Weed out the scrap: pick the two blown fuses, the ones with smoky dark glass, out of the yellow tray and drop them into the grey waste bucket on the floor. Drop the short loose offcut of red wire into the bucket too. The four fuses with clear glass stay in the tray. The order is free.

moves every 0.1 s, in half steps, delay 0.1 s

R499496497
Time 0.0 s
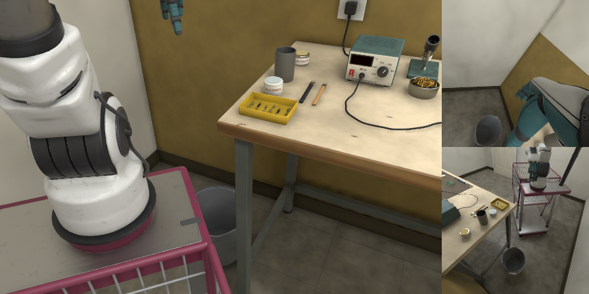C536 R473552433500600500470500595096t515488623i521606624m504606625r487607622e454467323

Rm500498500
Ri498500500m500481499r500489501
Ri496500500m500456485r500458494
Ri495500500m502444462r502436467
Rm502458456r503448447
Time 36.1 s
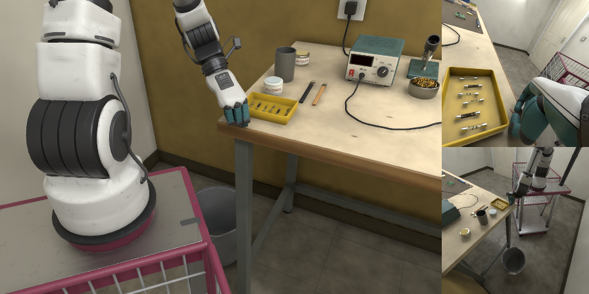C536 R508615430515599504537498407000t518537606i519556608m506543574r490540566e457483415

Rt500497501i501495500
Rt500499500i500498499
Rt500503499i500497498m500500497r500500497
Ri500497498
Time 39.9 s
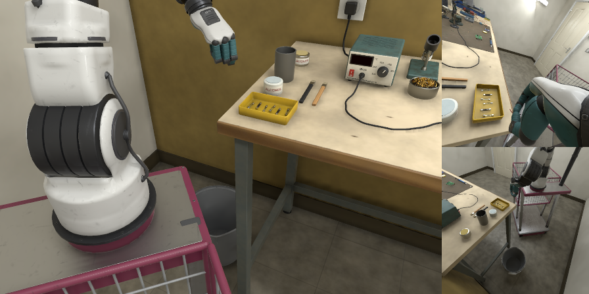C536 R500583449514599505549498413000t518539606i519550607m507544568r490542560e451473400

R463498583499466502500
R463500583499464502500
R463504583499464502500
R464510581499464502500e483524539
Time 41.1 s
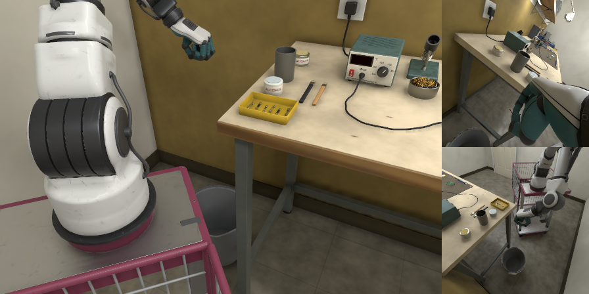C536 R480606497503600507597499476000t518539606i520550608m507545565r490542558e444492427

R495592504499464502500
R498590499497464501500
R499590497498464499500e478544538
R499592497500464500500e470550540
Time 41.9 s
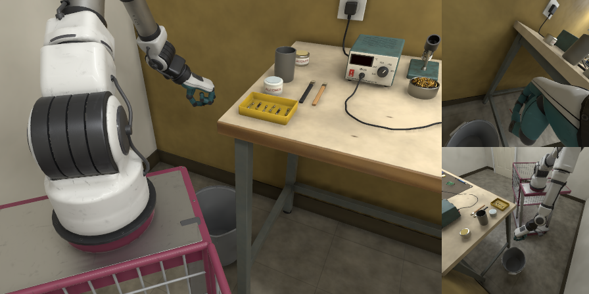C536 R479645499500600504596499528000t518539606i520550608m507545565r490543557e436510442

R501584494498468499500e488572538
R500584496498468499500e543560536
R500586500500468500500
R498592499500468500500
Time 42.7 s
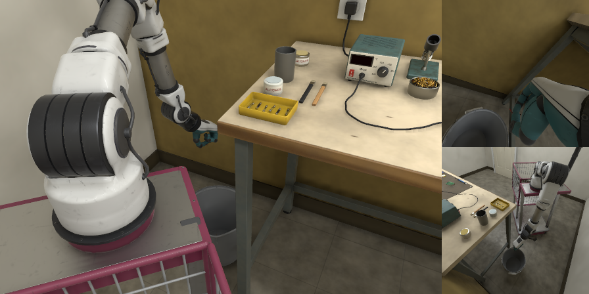C536 R479685498501600500572499569000t518539606i520550608m507545565r490543557e448542457

R499588497500492500500
R501580498
R501570498
R498554499503500499500
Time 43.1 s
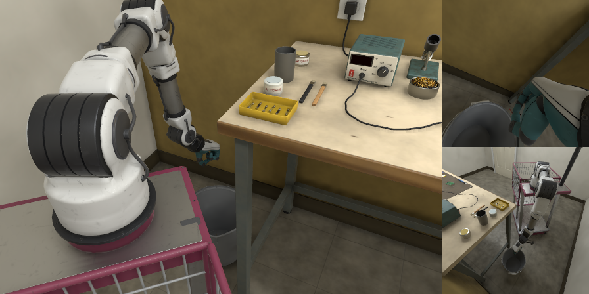C536 R480706498500600500568500573000t518539606i520550608m507545565r490543557e452561460

R498536499
R501524498t500503499i500498498r500499501
R501514498m500499501r500499502
R500506500m500499502
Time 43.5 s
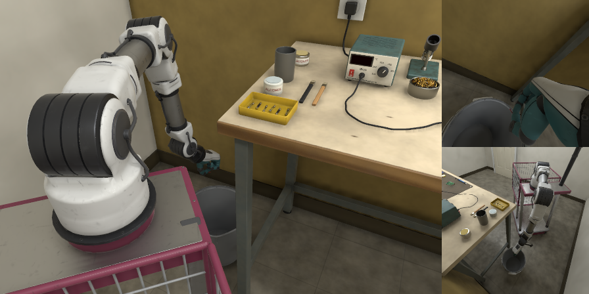C536 R480716498501600500568499573000t518539606i520550608m507545565r490543557e452571460

Rt501502499r500500502
hold
R499496497
hold
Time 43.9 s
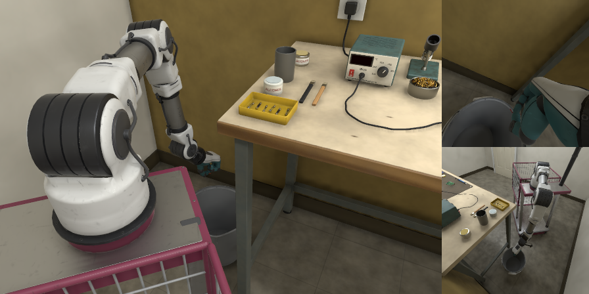C536 R480717498501600501568499573000t518540606i519551607m507544567r490542560e452572460

Ri501498499m500500501
Rt500501500i500499500
Rt500499500i500501500m500500499
Rt500497500i500503500m500500499
Rt500495500i499505500
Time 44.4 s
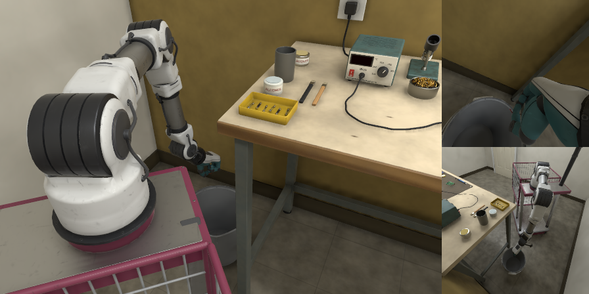C536 R480717498501600501568499573000t518539606i519551608m507544567r490542560e453572460

Rt500487500i498515500m500500503r500499502
Rt500490502m500500505r500499504
Rm499500506r500499505
Rt499498500
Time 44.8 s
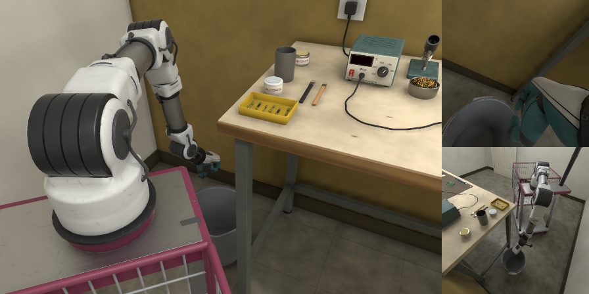C536 R480717498501600501568499573009t518529606i518563608m507543569r490541562e453572460

Rm500500503
Rt500500499r500500501
Rm500500501
hold
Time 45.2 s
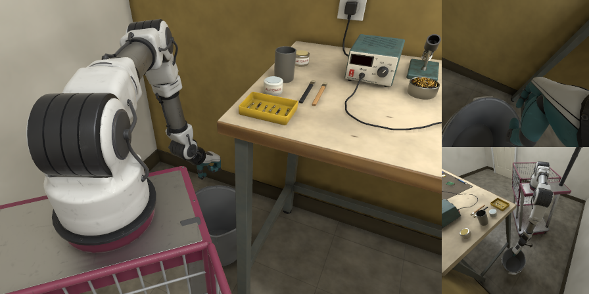C536 R480717498501600501568499573013t517527607i517567608m507543574r490541565e453572460

hold
hold
Rt500498503i499504505
Rt500489512i497514514
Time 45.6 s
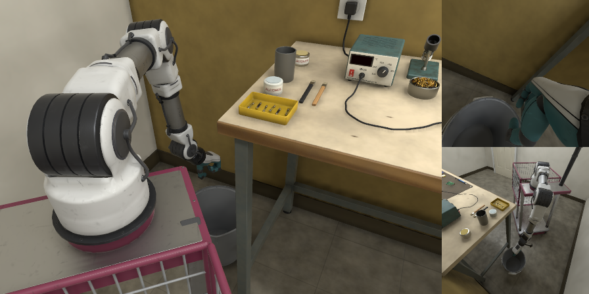C536 R480717498501600501568499573013t518527607i517567608m506543574r490541566e453572460

Rt499474518i497529517
Rt499469514i499532510
Rt499473505i501520503
Rt498485499i501510498
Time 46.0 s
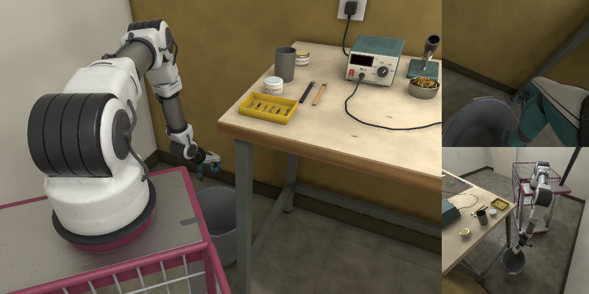C536 R480717498501600501568499573051t517504625i514595625m506543574r490541566e453572460

Rt498493498
Rt499497499
hold
R498490499t500513501i500489500e509494501
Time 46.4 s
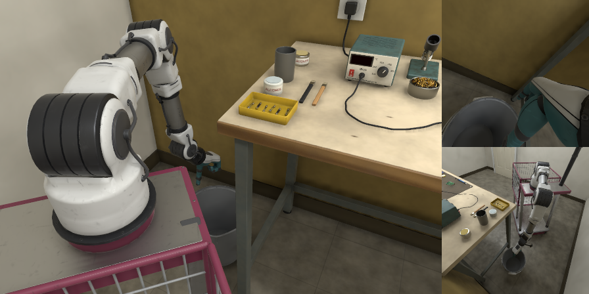C536 R480717498501600501568499573069t515489623i515601625m506543574r490541566e453572460

R498478499t500511501e509482501
R501456498t500514501i500490500e503462499
R499430497t500511500i500490500
R500410500t500512500i500488500
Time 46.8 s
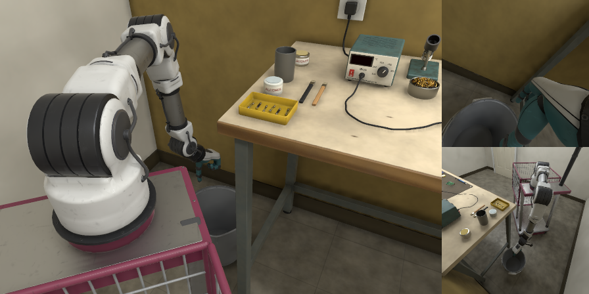C536 R480712498501600501568499573051t515500625i515590625m506543574r490541566e454567460

R500396500t500511500i500489500
R498392499t500510500i500489500
R498392499t500510500i500488500
R499390497t500509500i500494500
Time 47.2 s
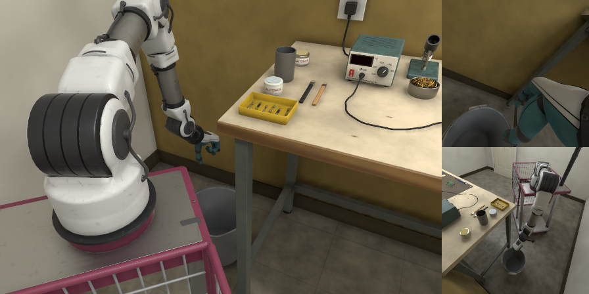C536 R479689499501600501568499573029t515515625i515575626m506543574r490541566e452541456

R499392497t500509500i500494500
R500390500t500502499i500494499m500500499
R501392498t500503500i500497500m500500501
R499388497t500503499i500496499m500501500
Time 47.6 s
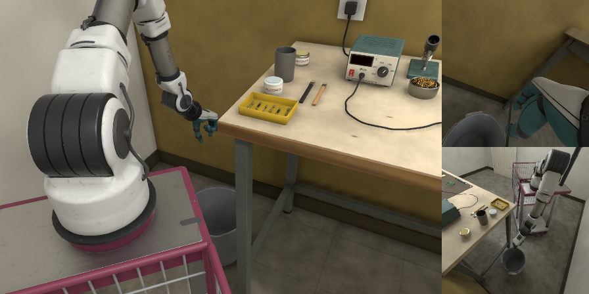C536 R480669499501600501568499573017t515524625i515568626m506543574r490541566e449526451

R499392497t500506499i500495499m500500498r500500497
R498390499t500501500i500501500m500501500r500499500
R498394499m500500501
R498392499r500500502
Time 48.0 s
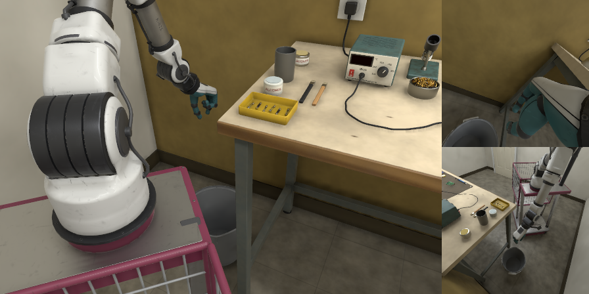C536 R480645498500600501568499573011t515528624i515564625m506544573r490540564e443507440

R498388499
R499390497
R499390497
R502394497498498499500
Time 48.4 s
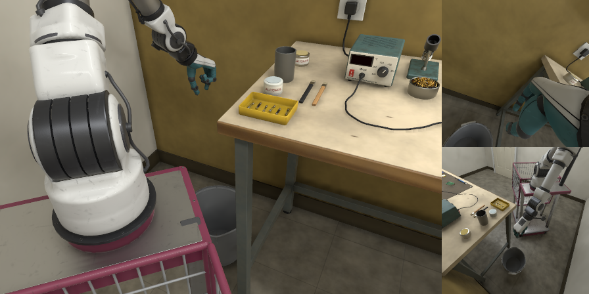C536 R479619498500600501568499573015t515526624i516567625m506544574r490540566e427492424

R504390493498494499500
R513394482500492500500
R522398472501490498500
R534412457500490500500e520452437
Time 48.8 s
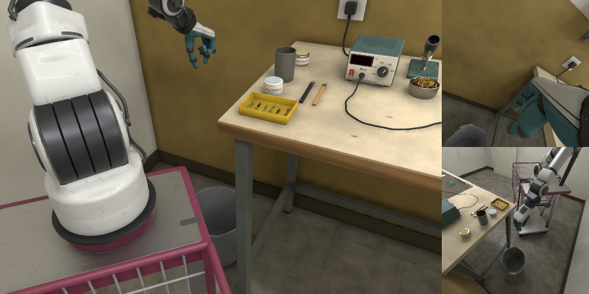C536 R482596496500600501564499576015t515526624i516567625m506544574r490540566e422483411

R545422443500488500500
R557440434500488500500
R565456425498488499500
R566476421498488499500
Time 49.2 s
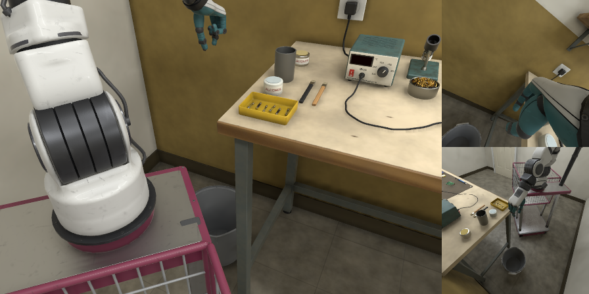C536 R491583486500600501558499581015t515526624i516567625m506544574r490540566e431474399

R567486419500488500500
R571492417500488500500e578478438
R567494419500488500500e554486451
R567500419500488500500e543492461
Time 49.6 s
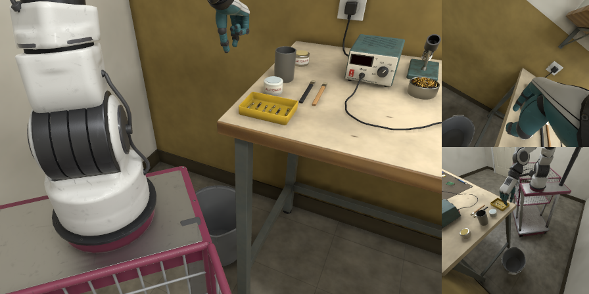C536 R507580466500600501550499587015t515526624i516567625m506544574r490540566e452466381

R567506419500488500500e537496474
R559522428500490500500
R548540442501494498500
R535556458
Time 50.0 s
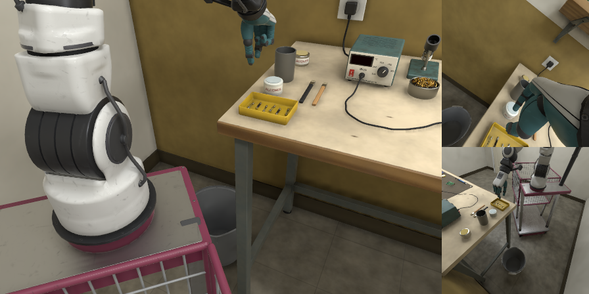C536 R519582452500600501544499590015t515526624i516567625m506544574r490540566e458466378

R520570472498498499500
R509564485
R503544492
R499524497
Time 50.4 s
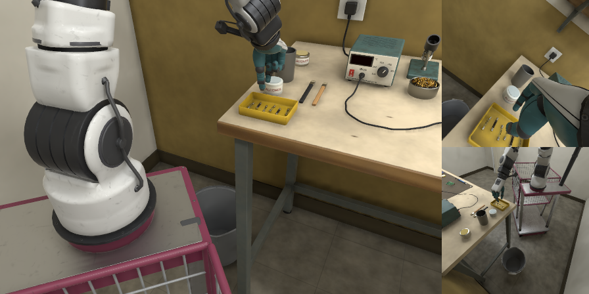C536 R525597445500600501542499591015t515526624i516567625m506544574r490540566e466471390

hold
hold
hold
R496500500
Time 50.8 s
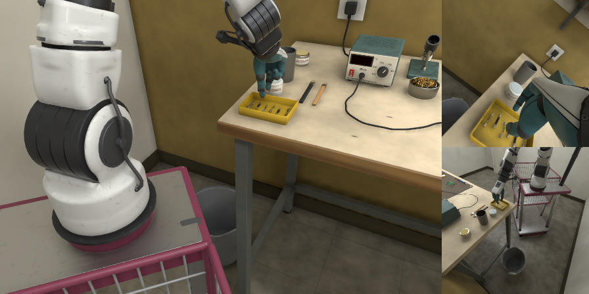C536 R525599446501600501542499591015t515526624i516567625m506544574r490540566e466471391

R491504499
R486508500502504501500
R483512501502506501500
R483518501500506500500
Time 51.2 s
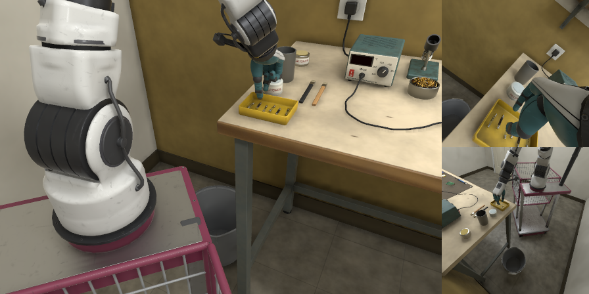C536 R522602446500600501544499590015t515526624i516567625m506544574r490540566e465472393

R486520500
R490520501500502500500
R496520500
R498516499
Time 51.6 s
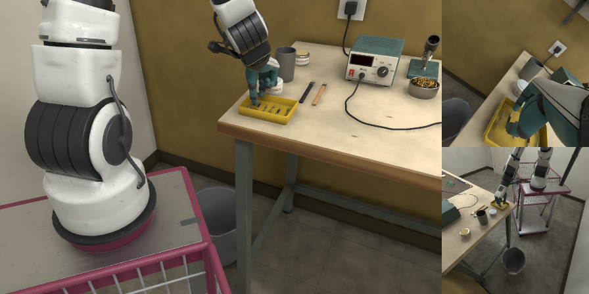C536 R520606447500600501546499589015t515526624i516567625m506544574r490540566e465474398

R498510496
hold
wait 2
Rt500506500i500495500
hold
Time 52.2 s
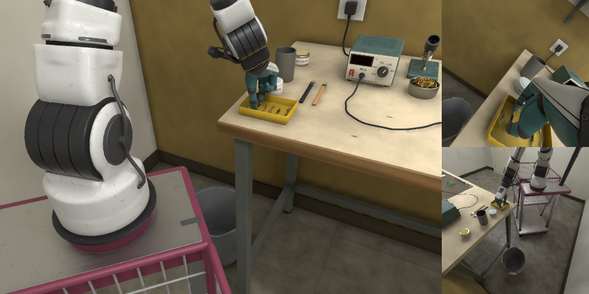C536 R520608447500600501546499589015t515526624i516567625m506544574r490540566e465475401

Ri500495500
Rt500504500i500495500
Rt500504500i500495500
Rt500504500i500499500
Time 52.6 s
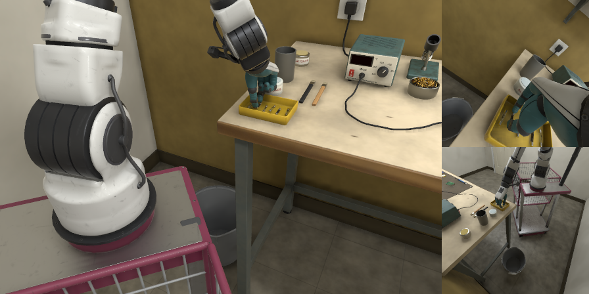C536 R520608447500600501546499589006t515532624i515562626m506544574r490540566e465475401

Rt500502499i501496499
Rt500505498i501493498m500500497r500500498
Rr500500497
Rm500500497
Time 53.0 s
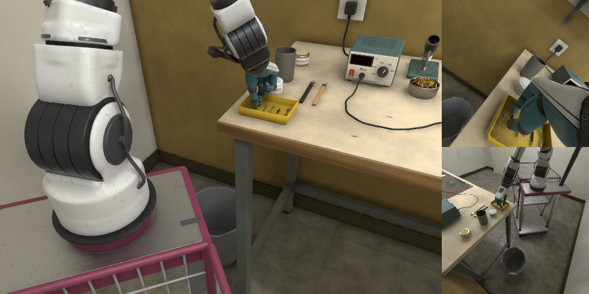C536 R520608447500600501546499589006t515532624i516561626m506544574r490540566e465475401

Rm500500497r500500497
Rm500500497r500500497
hold
R499496497m500500497r500501498
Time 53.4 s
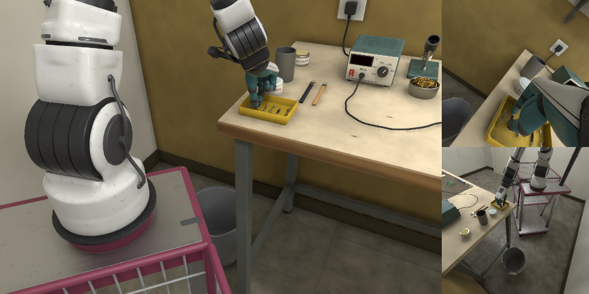C536 R520608447500600501546499589006t515531624i516561626m506544569r490540561e465475401

R499494497
R498488499
R498480499t501505499i501495498
R499474497
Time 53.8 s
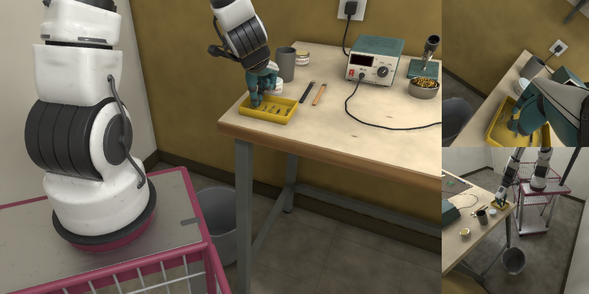C536 R520607447500600501546499589006t515531624i516560626m506544567r490541560e465475400

R499472497m500500501
R498470499t500505499
R499474497
R499478497
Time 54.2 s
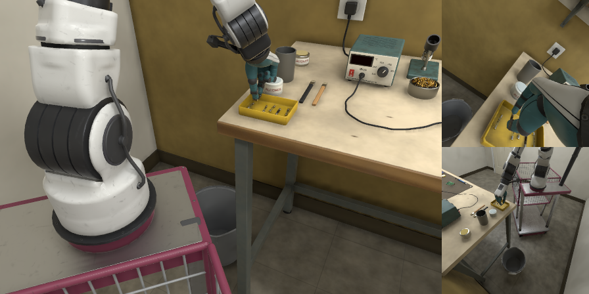C536 R520601447500600501546499589006t515531625i516560625m507544568r490541560e463471393

R499484497
R499488497
hold
hold
